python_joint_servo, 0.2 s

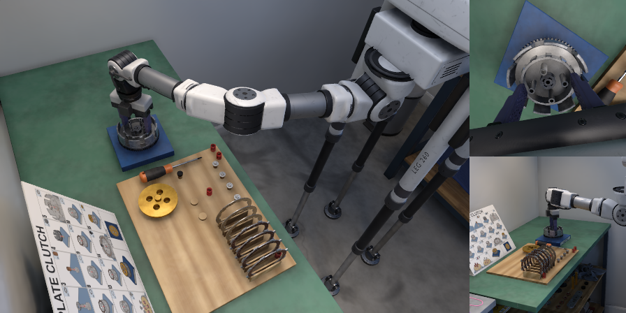R joints 7 95 101 61 80 83 73, 768 -390 96, 0 0 -100, -65 76 0, 68. Torso joints 672. Base. Camera 932 410 933, -35 -52 -78, -87 49 7
arm.servo_j([0.117, 1.662, 1.770, 1.061, 1.389, 1.442, 1.277])
arm.gripper.move(0.068)
torso.move(0.672)
base.move(0.000, 0.000, 0.000)

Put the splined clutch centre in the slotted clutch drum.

arm.servo_j([0.075, 1.682, 1.743, 1.096, 1.354, 1.469, 1.258])
arm.gripper.move(0.030)
